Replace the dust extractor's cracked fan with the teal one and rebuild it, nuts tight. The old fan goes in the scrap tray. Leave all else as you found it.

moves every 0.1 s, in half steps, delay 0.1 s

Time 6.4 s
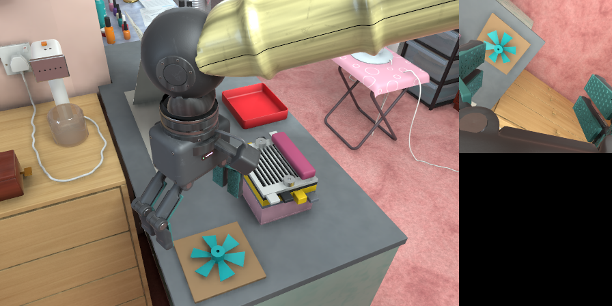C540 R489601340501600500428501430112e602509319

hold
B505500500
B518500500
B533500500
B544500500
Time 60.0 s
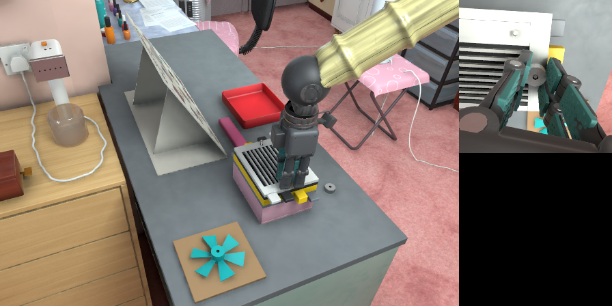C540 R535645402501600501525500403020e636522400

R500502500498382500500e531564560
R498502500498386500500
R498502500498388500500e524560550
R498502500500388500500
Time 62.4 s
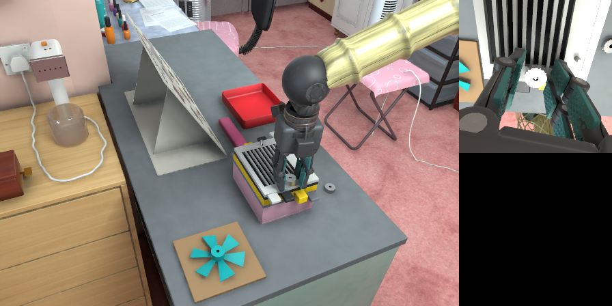C540 R535645402500600500600500506035e645541418

R500500500500610498500e478452460
R498498500500614500500
R500498500500616500500e473444449
R500498498500616500500
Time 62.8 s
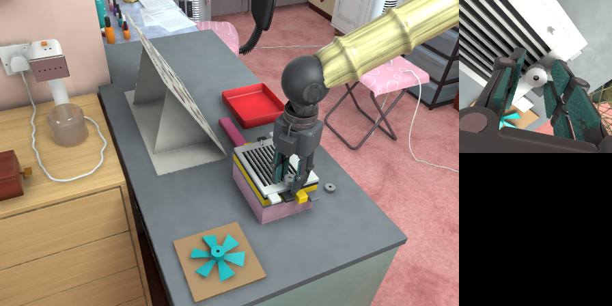C540 R535645402500600500571500430035e641530409

R500500498500618500500e465444439
R500498498500620500500
R500498500500618498500
R498498500500618498500e451452425
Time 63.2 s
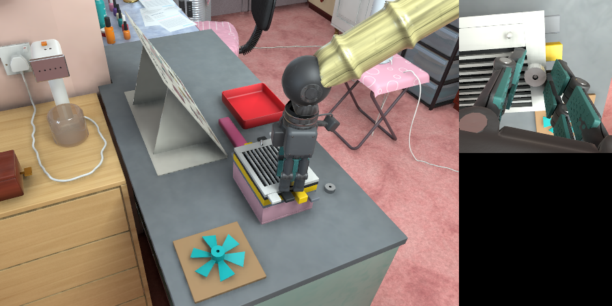C540 R535645402500600500490500400035e633518395

R498500499500618500500
R500500500500618500500
R500498500500616500500e442464415
R498498499500618500500
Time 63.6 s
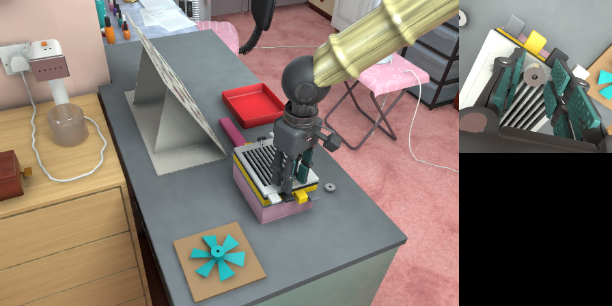C540 R535645402500600500416500445035e622508377

R500500500500618500500e438476414
R502500500500618498500
R500500500500618498500
R498498500500598500500e446494429
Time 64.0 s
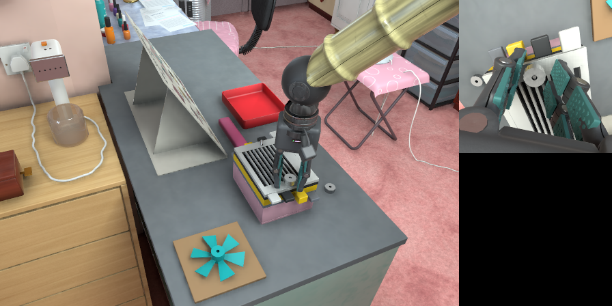C540 R535645402500600500405500531035e609503359

R500498498500554500500
R502500500500516500465
hold
hold
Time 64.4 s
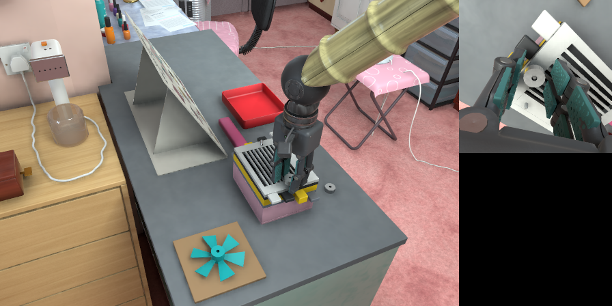C540 R535645402500600500429500570035e601502349

hold
hold
hold
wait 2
R498500500500450500500
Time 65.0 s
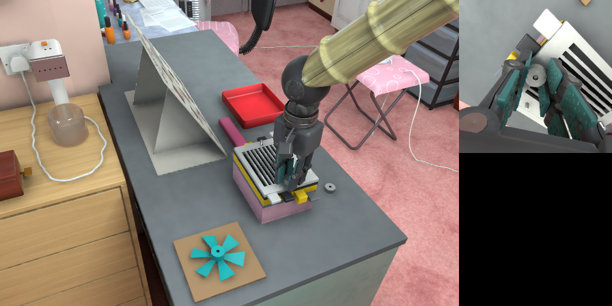C540 R535645402500600500429501570021e601502349

R498500499500400500500e559504574
R498500500500380502500
R498500500499380502500
R498502499498380500500e571524598
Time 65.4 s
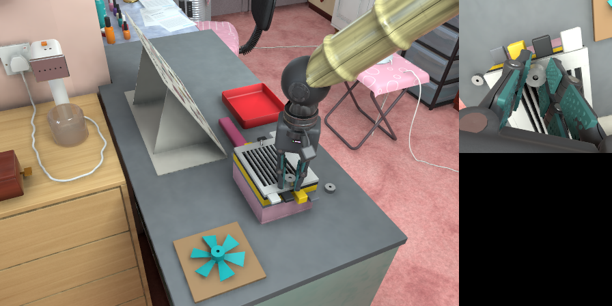C540 R535645402501600501400501509021e610503360

R498502499498380500500
R498502499498380500500
R498502499499380502500e564546594
R498502500499378502500
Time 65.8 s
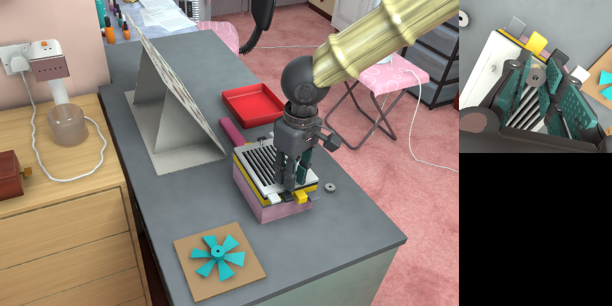C540 R535645402501600501431501428021e623509379

R500502500498380500500e556556587
R498502500498380500500
R498502500498380500500e546564579
R498502500499380502500
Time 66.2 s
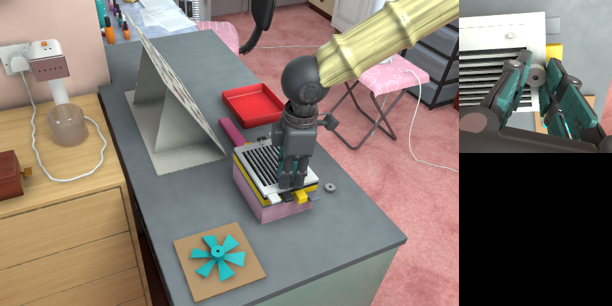C540 R535645402501600500513500401021e634520397

R498502500499380502500
R498502500500382500500e531562560
R498502500500386500500
R500502500498388500500
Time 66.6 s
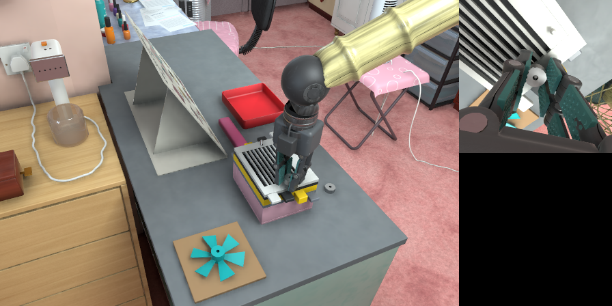C540 R535645402501600501585500447021e641532410

R500502500499390502500e520554540
R500502498500392502500
R500502500500392500500e514546532
R500502500500392500500
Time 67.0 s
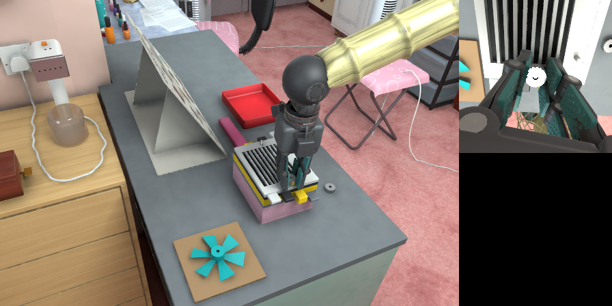C540 R535645402500600500597500526021e646543419

R498502500500392500500e511546528
R500504500500392500500
R500504500500392500500
R500500500500402500500e507536521
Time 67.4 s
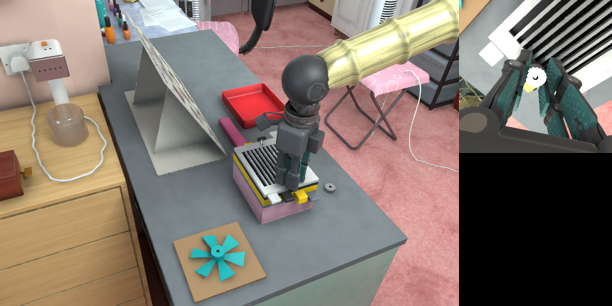C540 R535645402500600500556500583021e648552425

R500490500500442500500
R500482500500480500500
R500484498
hold
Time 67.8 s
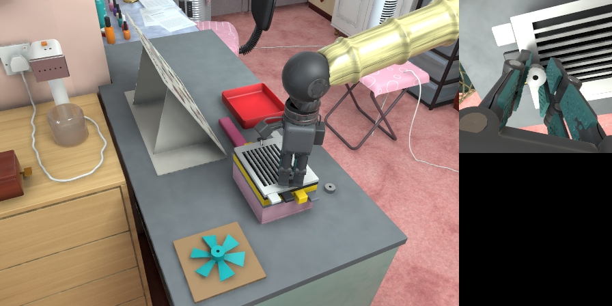C540 R535643402500600500512500599021e649556427

hold
R500498500
R500484500
R500470498500502500500
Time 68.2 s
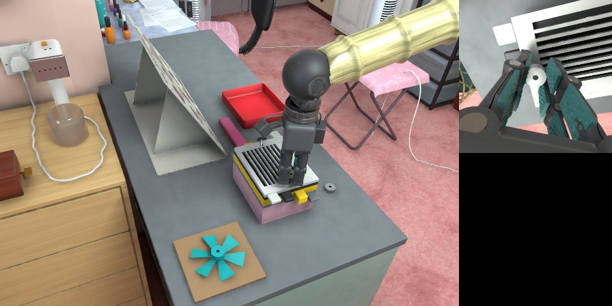C540 R535642402501600500513500599021e649556427

R498458492500514500500
R497454486500532500500
R494474475500558500500e493466481
R494498465500582500500e484464477
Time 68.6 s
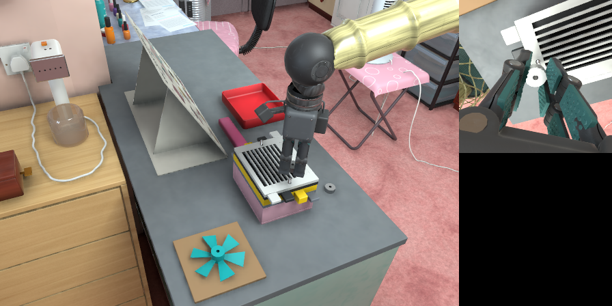C540 R535633400500600500530500596021e650551424

R493510461500596500500e477458473
R492510459500600500500e476454469
R494510456500600500500
R494512456498600500500
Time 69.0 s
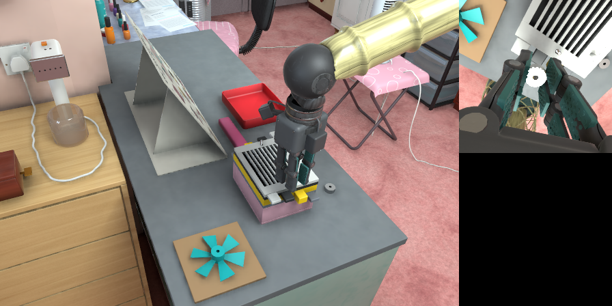C540 R533635391500600500585500553021e645542418

R492510459498600500500
R492510459500602500500e465446451
R492518459500600500500
R493528461500596500500
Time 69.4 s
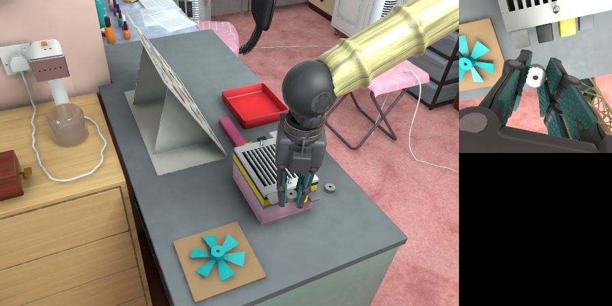C540 R532638382500600500598500480021e639530408

R493552463500590500500
R494576465498584500500e429472451
R495588470498574500500e422486459
R496592476500562500500e417494462
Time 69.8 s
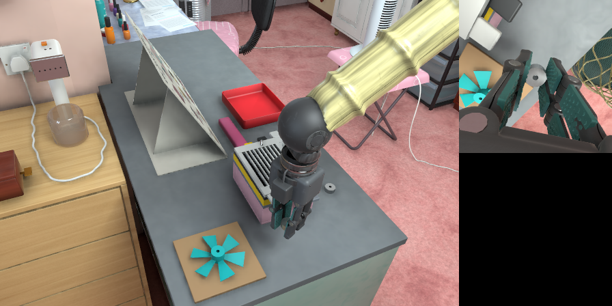C540 R530651374500600500565500424021e626520396

R498582482500538500500
R498564492500516500500
R500544500
R502530500500500502513
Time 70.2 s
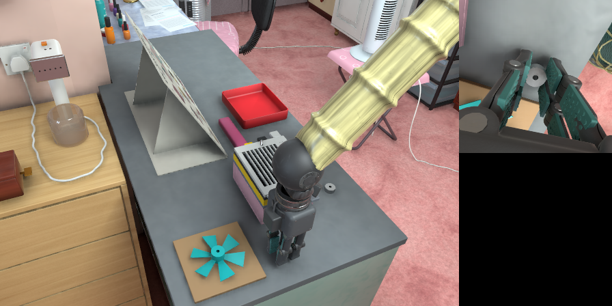C540 R530668372501600500544499410021e611521390

R501516498500500502500
hold
hold
hold
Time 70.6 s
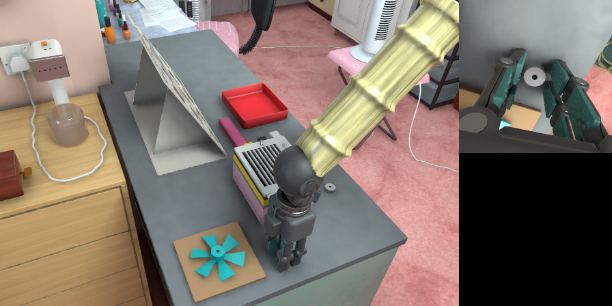C540 R530670372500600500544500410034e608522390

hold
R500476500
R498446500500502500500
R499422504500514500500e551472492
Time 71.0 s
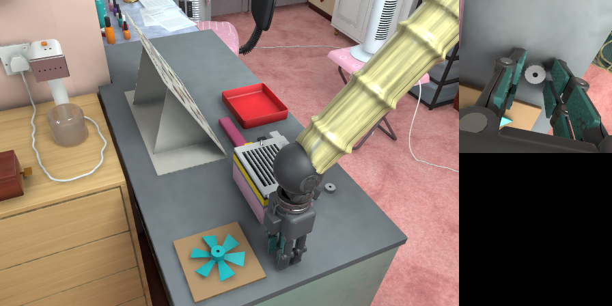C540 R530667372500600500544500410034e609521390

R498412509500528500500e556468484
R496406515500544500500
R495408520500558500503
R495424522500572498500
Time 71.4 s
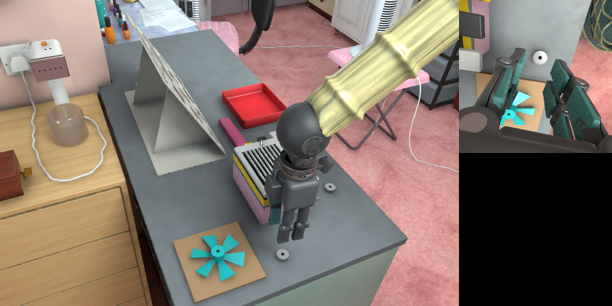C540 R530648374500600500520500402034e620514385

R494446526500580498504
R493470531500586500500e489468445
R491482533500592500504
R493488532500594500500
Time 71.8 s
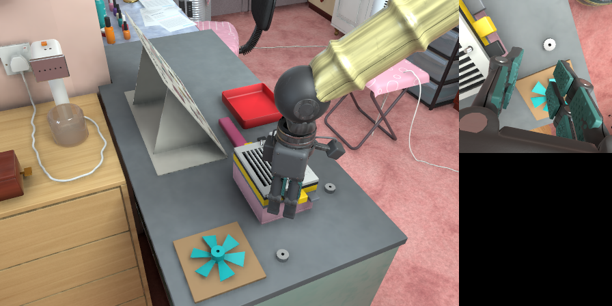C540 R528637380500600500459500409044e623505373

R493488532500592500500
R494488528500584500500
R495490524500570500500e473490455
R497494513500540500500
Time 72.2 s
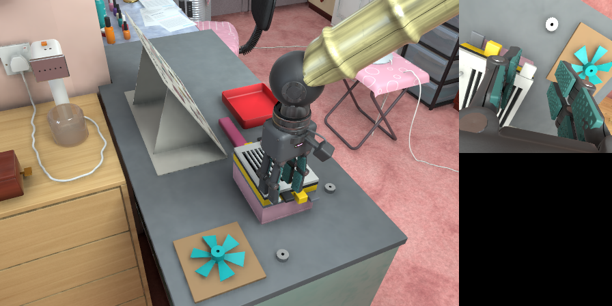C540 R527635387500600500412500453045e616500360

R499500504
hold
hold
R502520500500500500496
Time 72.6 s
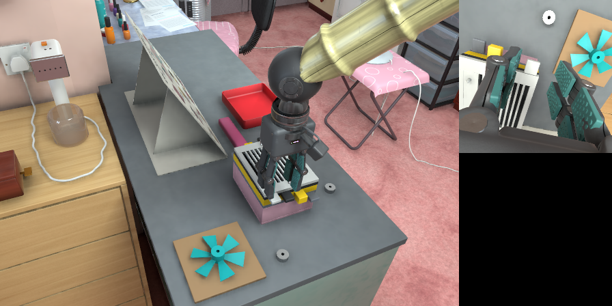C540 R527634388500600500407500464045e614500357

R502540500500498500492
R502548500
R502540500
R502532500
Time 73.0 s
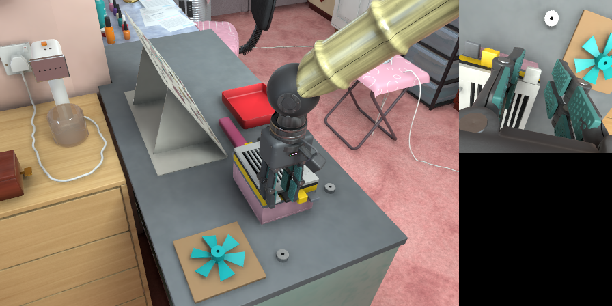C540 R527642388500600499407500463037e611502358

R500524500
R500514500
hold
hold
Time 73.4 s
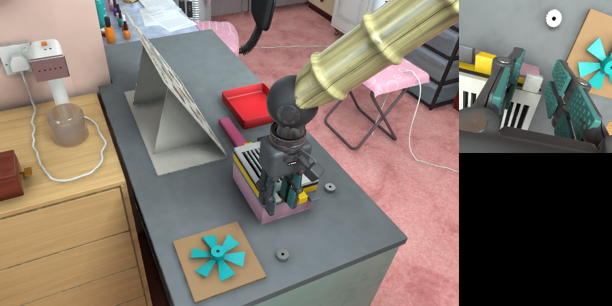C540 R527647388500600500407500463037e607504360

R500500498502500500463
hold
hold
hold
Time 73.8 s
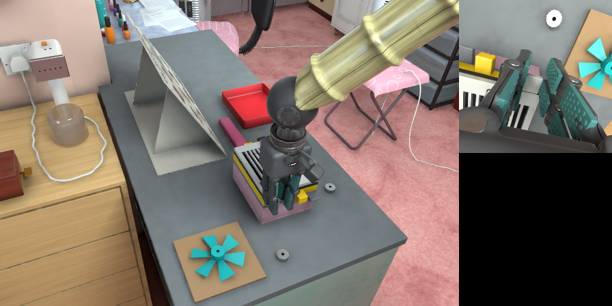C540 R527647388500600500407500463022e607504359

hold
hold
R500482500
R500464500
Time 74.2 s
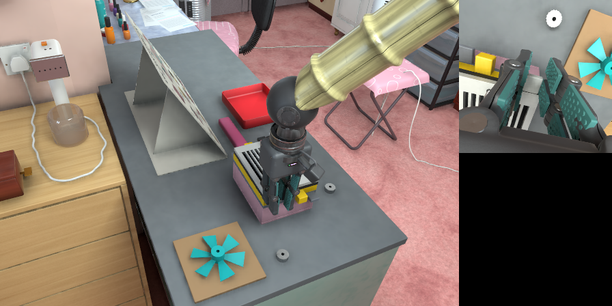C540 R527647388500600500407500463021e607504359

R500456500500500500500
R496456501500502500500
R481456505500510500500e510494489
R459456510500522500500
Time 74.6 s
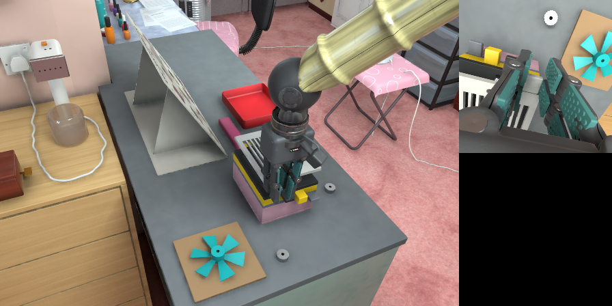C540 R526637388500600500407500464021e611501357

R427474520500542500500
R397496527500560500500
R384510530500566498500
R382512531502566500500
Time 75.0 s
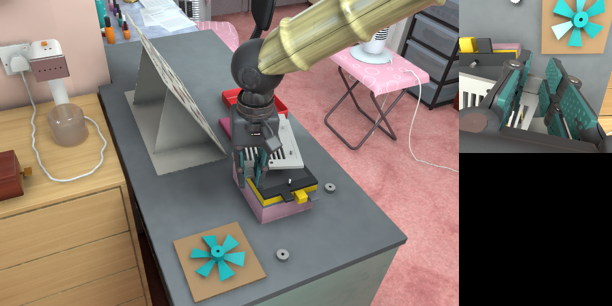C540 R509633393501600499400501499021e600504352

R386510532502568501500e393556476
R384508532502568501500e409560497
R384512532502566501500e423566523
R386516532502566501500e430574535
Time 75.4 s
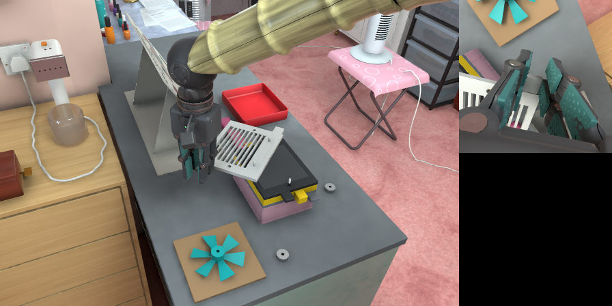C540 R484635399501600499412502548021e577516348

R386520532500566502500e434582543
R392528530500564502500e438588548
R408548526502554501500e446588550
R429568521502542501500e453586542
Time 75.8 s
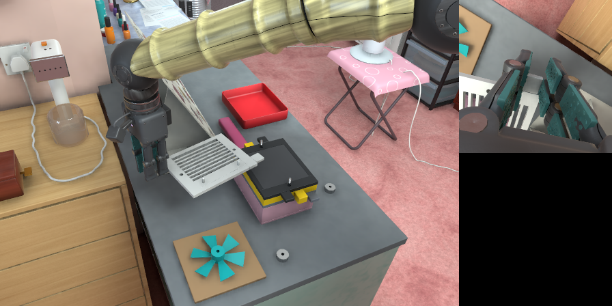C540 R460640405501600499445502583021e561534357

R456588515501528504500e459572526
R477602508501514504500e467560516
R492592502502506501500e476546512
R499574502
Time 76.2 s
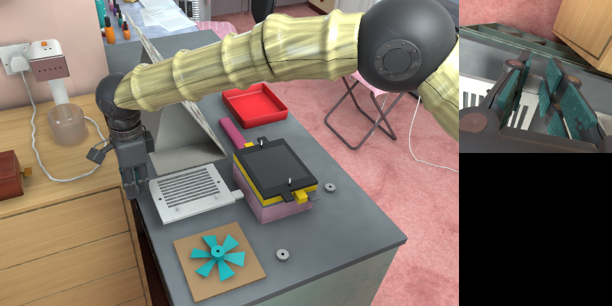C540 R451660407500600499461501592021e552551363

R502550501
R502532500500500500514
R502516500
hold
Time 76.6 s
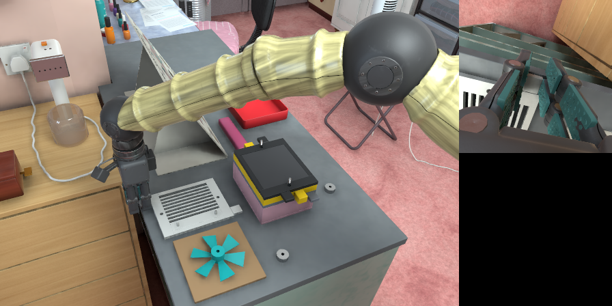C540 R451670407500600500461500592026e549557364

hold
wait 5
R502498501
hold
hold
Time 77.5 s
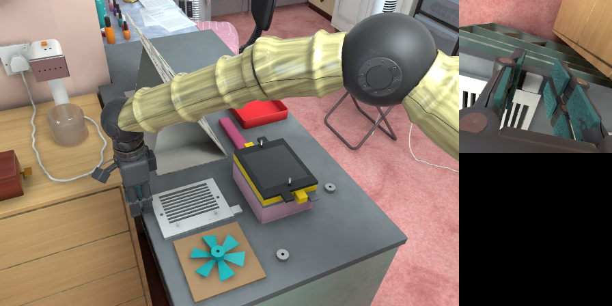C540 R451670407500600500461500592035e549557364

hold
R500484498
R500470500
R500460500
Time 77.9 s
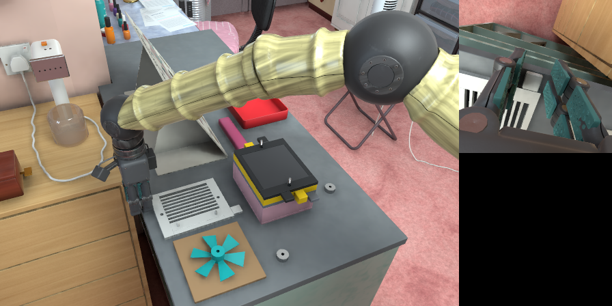C540 R451668407500600500461500592035e549556364

R502460500500498500500
R516450496500490500500
R537444491500480500500
R570450485500464500500
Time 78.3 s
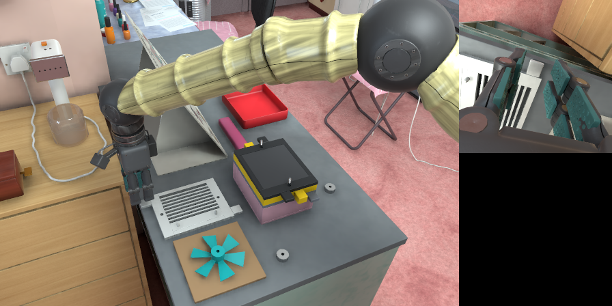C540 R453658407500600500456500590035e552551363

R598464478500450500500e580412516
R610470478500442498500e592412523
R612472477500440498500e594422525
R611474475500442498500e596432524
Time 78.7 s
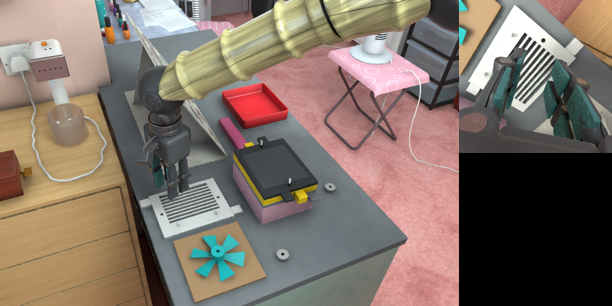C540 R474650403500600500426499568035e568532365

R611474475500442498500e601440525
R612472477500440498500e604444529
R612472477500440498500e606452530
R610474478500440498500
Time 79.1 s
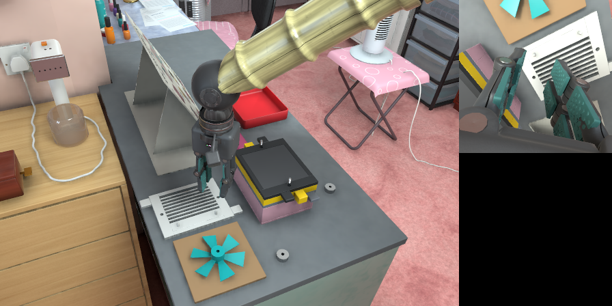C540 R495645399499600501406499535035e590518371

R610474478500442498505
R612474477500442498500
R610474478499442496510e617480532
R594480479499450496500
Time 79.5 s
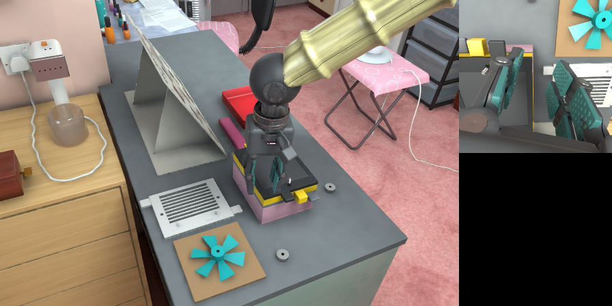C540 R522639394499600501401499486044e614509376

R571486487498462499500
R539494491500478498500
hold
hold
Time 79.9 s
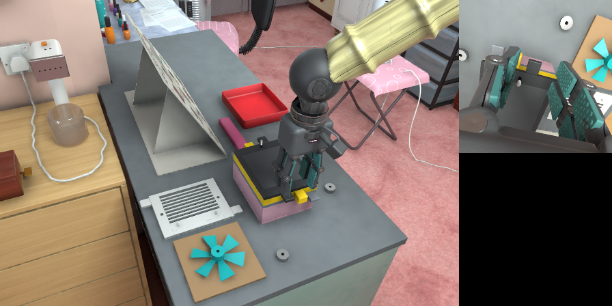C540 R535636391499600501407499463047e632507380

hold
R500522500498500499493
R500542500500500500490
R498548500500502500500e476514512
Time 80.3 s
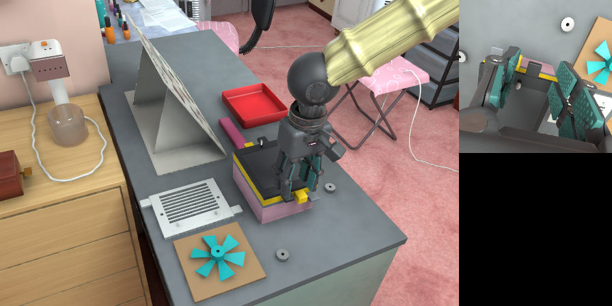C540 R535639391500600500407500463044e631508381

R500540498
R501532498
R500524498
R498514499
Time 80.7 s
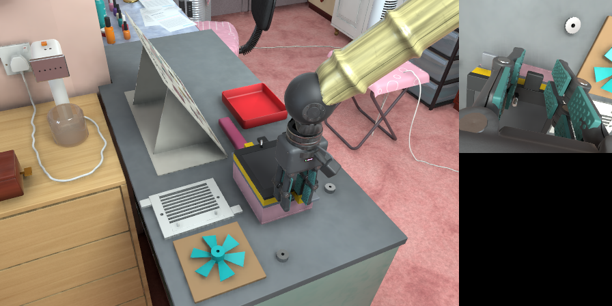C540 R535647391500600500407500463037e626511383

R500504500
hold
R500498500500500500463
hold
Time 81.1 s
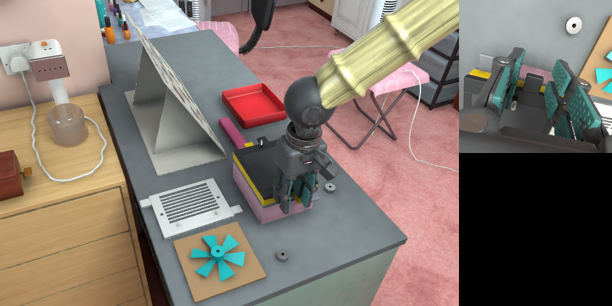C540 R535649391500600500407500463037e624511383

hold
hold
hold
hold
R500478498
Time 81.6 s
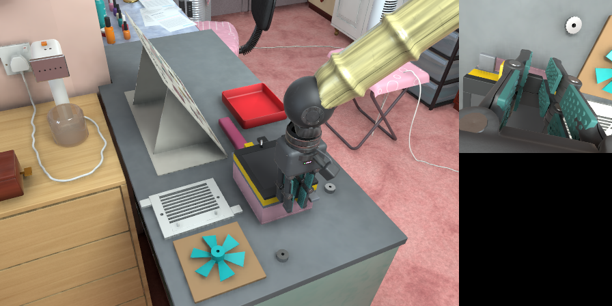C540 R535649391500600500407500463021e624511383

R500456498
R502446500e531486492
R502448501e532488494
R507452513e534492496
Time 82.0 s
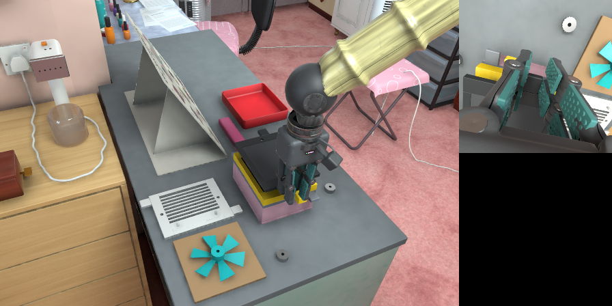C540 R535641391500600500407500463021e629509382

R515456529
R533482560500498500500
R547512585e542520539
R552526596e544528545
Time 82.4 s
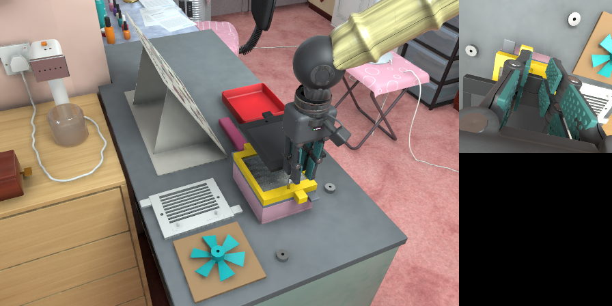C540 R539633398500600500407500463021e637509383

R554528596502498500500e541528544
R553530592e537530541
R550536589e530530538
R544550580e520534538
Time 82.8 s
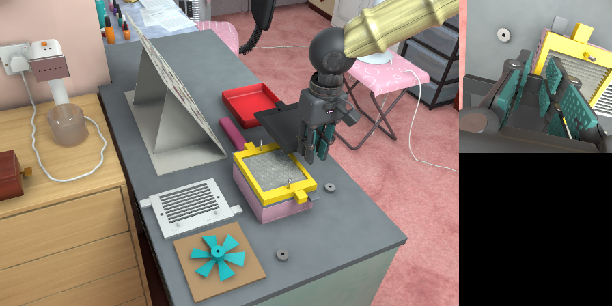C540 R550639419500600499408500462021e647515394

R535564568e505534538
R522580542e486534534
R511588522502498500500e471532532
R504582507e465526525
